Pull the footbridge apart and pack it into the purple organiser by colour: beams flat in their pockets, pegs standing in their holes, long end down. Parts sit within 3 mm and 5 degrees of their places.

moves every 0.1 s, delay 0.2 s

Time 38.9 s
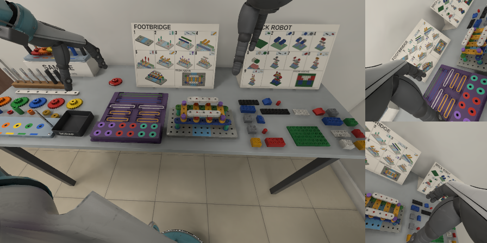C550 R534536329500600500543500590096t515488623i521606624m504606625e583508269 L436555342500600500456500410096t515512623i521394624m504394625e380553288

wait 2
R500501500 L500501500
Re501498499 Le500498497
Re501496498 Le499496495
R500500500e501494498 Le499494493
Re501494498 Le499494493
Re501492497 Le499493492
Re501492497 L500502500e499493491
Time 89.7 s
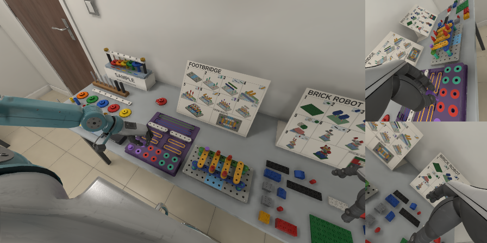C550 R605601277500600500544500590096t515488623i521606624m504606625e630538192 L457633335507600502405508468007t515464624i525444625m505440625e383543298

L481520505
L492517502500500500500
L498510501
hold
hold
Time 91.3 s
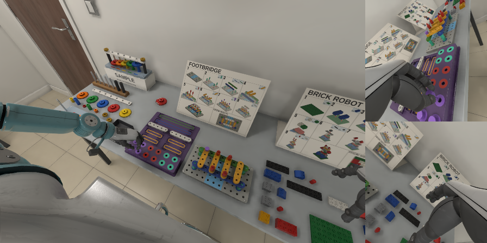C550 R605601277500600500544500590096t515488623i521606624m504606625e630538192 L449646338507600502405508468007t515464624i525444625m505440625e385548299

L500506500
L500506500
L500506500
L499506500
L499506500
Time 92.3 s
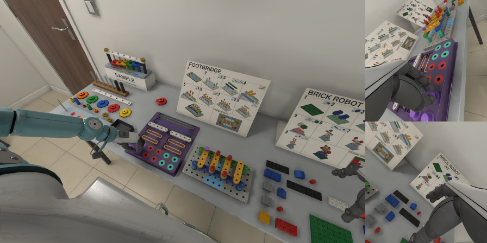C550 R605601277500600500544500590096t515488623i521606624m504606625e630538192 L448652338507600502405508468007t515464624i523444625m505440625e386553299

hold
hold
Lt502489496i499507497m500506497
L500501500t500499500i500501500m500501500
Lt500501500i500499500m500499500
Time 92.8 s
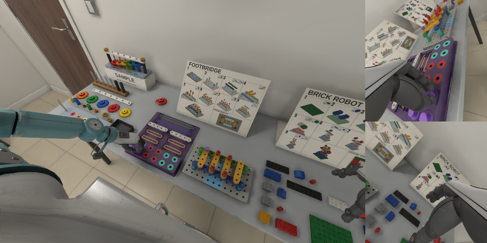C550 R605601277500600500544500590096t515488623i521606624m504606625e630538192 L449652338507600502405507468007t515465624i524444625m505440625e386553299

Lt500501500i499498500m500498500
Lt500501500i499498500m500498500
L500498500t500502500i500497500m500497500
L500491500t501508500i500490500m500492500
L501483500i500490500m501492500
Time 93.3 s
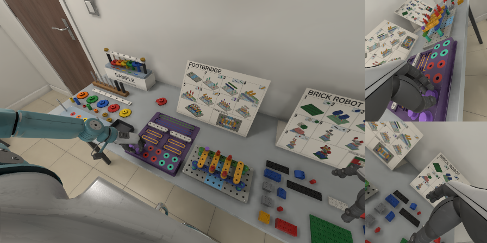C550 R605601277500600500544500590096t515488623i521606624m504606625e630538192 L448652338507600502405507468014t514468624i523440626m505437625e386553299

L505476500t500505500i500493500m501496500
L513472499m501500500
L523476498
L531483498e506497510
L537487498e510505513
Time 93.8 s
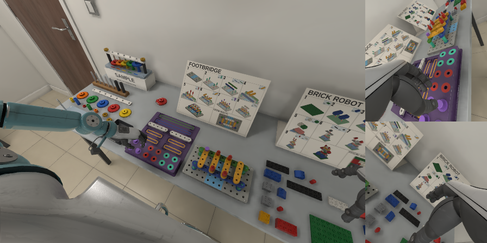C550 R605601277500600500544500590096t515488623i521606624m504606625e630538192 L455640337507600503405507468028t515474624i523432626m506432625e385546299

L544488498
L550491497
L555491498
L559492497
L561492497
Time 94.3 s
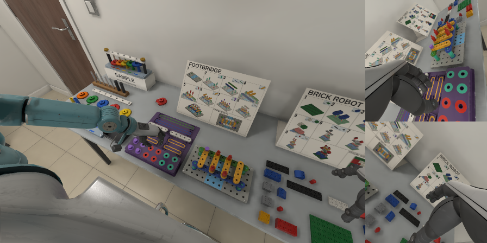C550 R605601277500600500544500590096t515488623i521606624m504606625e630538192 L481634336507600502405507469028t515474624i523432626m506432625e392553307

L561492497
L561492497
L561492497
L559496496e549521516
L555503497e549518513
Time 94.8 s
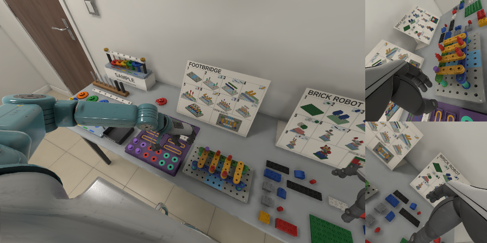C550 R605601277500600500544500590096t515488623i521606624m504606625e630538192 L510631334507600502405507468028t515474624i523432626m506432625e413569317

L541512497
L524520498
L510523499
L503521500
L500514500
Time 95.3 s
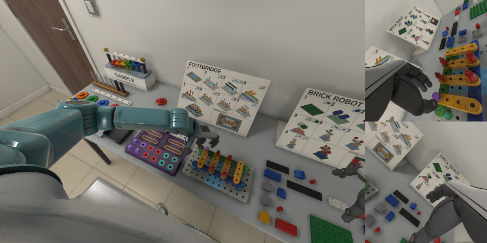C550 R605601277500600500544500590096t515488623i521606624m504606625e630538192 L528637333507600502405507468028t515474624i523432626m506432625e431577320

hold
hold
hold
Lt500496500i500505500m500504500
Lt500495500i500506500m500505500
Li500506500m500505500
